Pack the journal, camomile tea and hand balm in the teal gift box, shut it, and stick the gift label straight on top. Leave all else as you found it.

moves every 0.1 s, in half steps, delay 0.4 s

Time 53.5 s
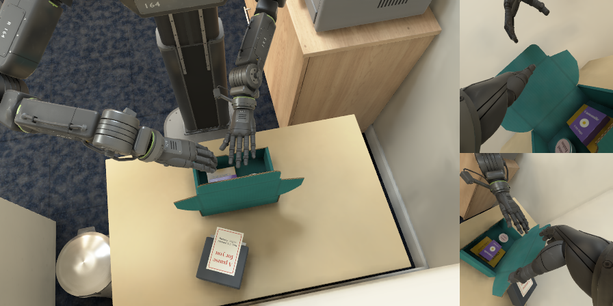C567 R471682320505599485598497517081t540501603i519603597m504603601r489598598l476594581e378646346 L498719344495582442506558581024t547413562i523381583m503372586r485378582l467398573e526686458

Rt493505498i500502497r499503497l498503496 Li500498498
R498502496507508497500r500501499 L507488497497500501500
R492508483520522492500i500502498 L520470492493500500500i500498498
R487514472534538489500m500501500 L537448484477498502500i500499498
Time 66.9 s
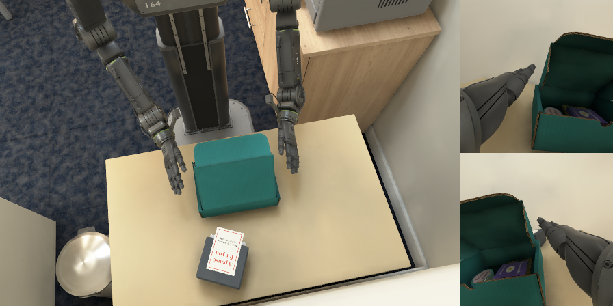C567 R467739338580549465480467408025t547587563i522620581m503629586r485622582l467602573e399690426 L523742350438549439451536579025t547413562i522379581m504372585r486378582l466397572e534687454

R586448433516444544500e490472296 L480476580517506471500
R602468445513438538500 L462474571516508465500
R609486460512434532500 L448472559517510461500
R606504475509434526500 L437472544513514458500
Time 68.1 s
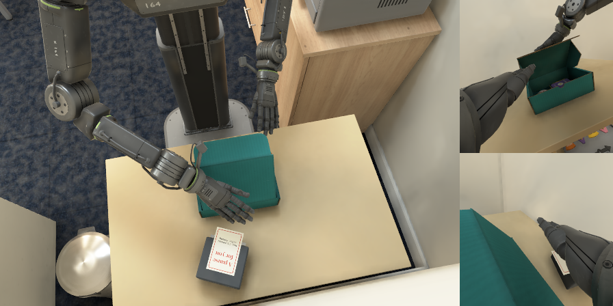C567 R496726318540587528566494425025t547587563i522620581m503629586r485622582l467602573e401678363 L509733377466584458481538591025t547413562i522379581m503372585r486378582l466397572e534669480

R492562540504500501500 L456484509503508478500e487504498
R494552534 L472498495e493512488
R495544528 L489514481e500524476
R497530519 L500526468e505530467
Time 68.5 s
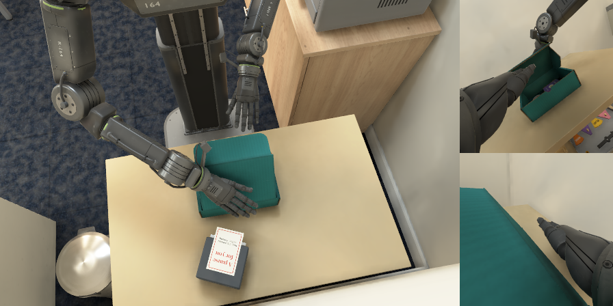C567 R497735324538587533569497428025t547587563i522620581m503629586r485622582l467602573e403680365 L498729379483590461498539592025t547413562i522379581m504372585r486378582l466397572e532669480

L505532465e505532465
Rl499497503 L505538472e497528469
Rl499497503 L505544479
Rl498497503 L504546483
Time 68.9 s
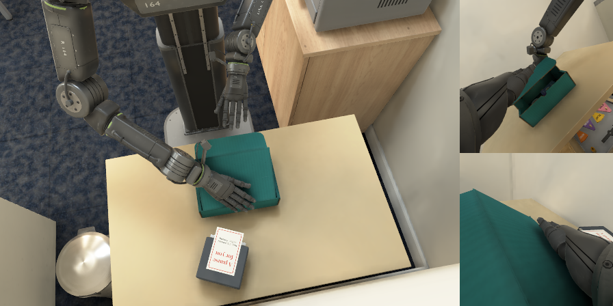C567 R496744330537586535569499428025t547587563i522620581m503629586r485622582l467602573e404682368 L493728379491592462505538592025t547413562i522379581m504372585r486378582l466397572e531670479

Rl497498501 L502546482
Rl497496503 L503544478
Rl497498501 L505540472m500499500
Rl498496503 L506536463m500499500
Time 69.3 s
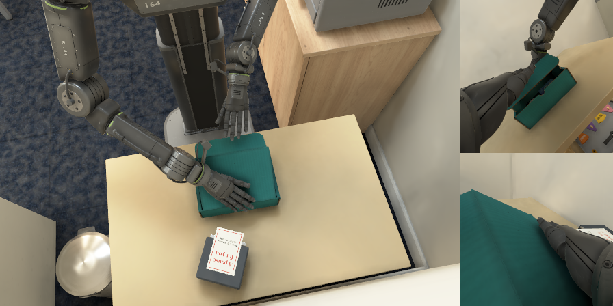C567 R496746330537587533569498428025t547587563i522620581m503629586r485622582l468604571e404683369 L494734374490592463505538592025t547413562i522379581m504372585r486378582l466397572e530675474

Rl498498500 L508532460501500498500m500501502
Rl498496502 L505522467m500503503
Rl498498500 Lm499504505
Rm500497503l498498500 Lm498504504
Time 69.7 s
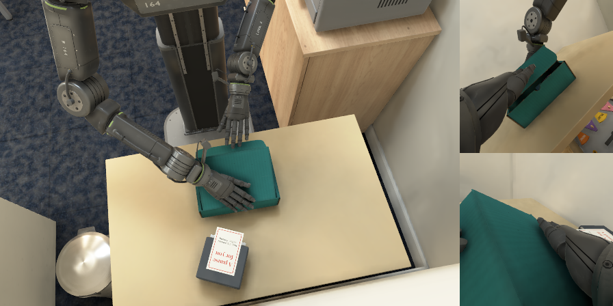C567 R496746330537587532569497428025t547587563i522620581m503629586r485622582l467604571e404683369 L494741370490592462506539592025t547413562i522379581m504370584r486378581l466397572e526678470

Rm500497503l498501497
Rm500498502l499500500
Rm500500499l500500501 Lm497500500
Rr499499501l501501500 L501500498m497500500
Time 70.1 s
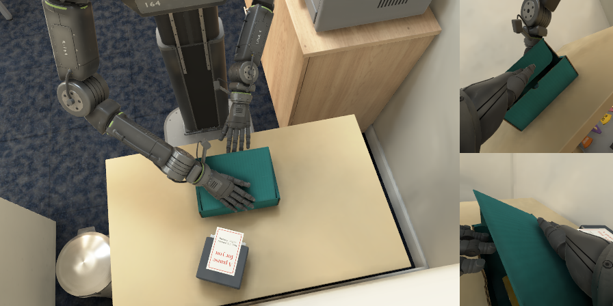C567 R496746331537587533569498428026t547587563i522621581m503630585r485622582l466603571e404683369 L495745366491592461506540592025t547413562i522379581m505371585r486378581l466397572e525682466

R499502504504500501500i500499501m500499500l502500502
R499500504l502499502 L501502498m497499499
Rm500499501l502498503 L500504500
Ri499499502m500500501r499499502l502498503 Lm497498498
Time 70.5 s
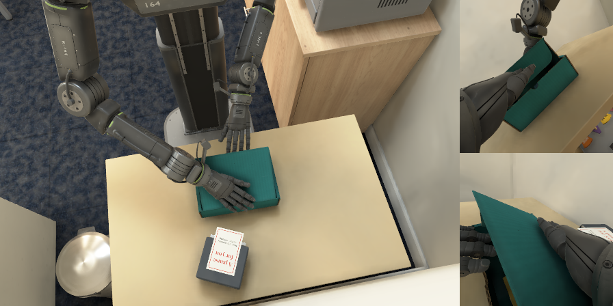C567 R496746331537586534569498428025t547587563i523621581m504629585r486622581l464603569e404683369 L495746365491592462506539592024t547413562i522379581m505373588r486378581l466397572e526682466

R499502504503500499500l502497504 L499504502m497498498
Ri499498502l502498503 Lm497497497
Ri499497503r500498502l502497504
Rr500498503 Lm498497497
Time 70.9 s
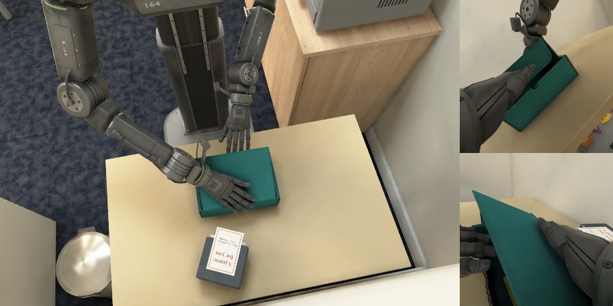C567 R496746331537586535569500428025t547587563i523621580m504629585r485622581l466605569e404683369 L495746365491592462506539592024t547413562i522379581m504373588r486378581l466397572e526682465

Ri499499501
Rr499498502 Lm499498498
R501508506494500498500i499500500l501497503 L501500503m499500499
R501514506488500497500 L501502506
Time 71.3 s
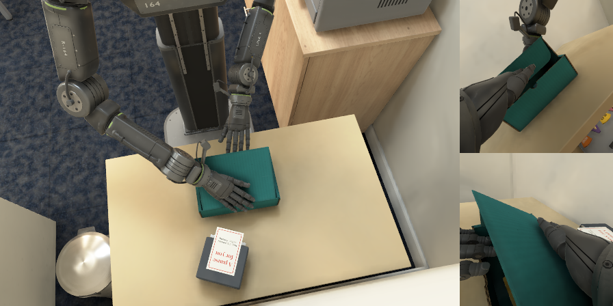C567 R496746331537586535569500428025t547587563i523620582m504629586r485623581l467604570e404683369 L495746365491592462506539592025t547413562i522379581m503372587r486378581l466397572e525682465

R501516506482500495500 L499504509m499499498
R499518504477500494500r500499500l501498503 L499506509m500496495
R501518503476500493500l501497503 L499506509
R502518501476500493500l500498503 L499504509m500494493
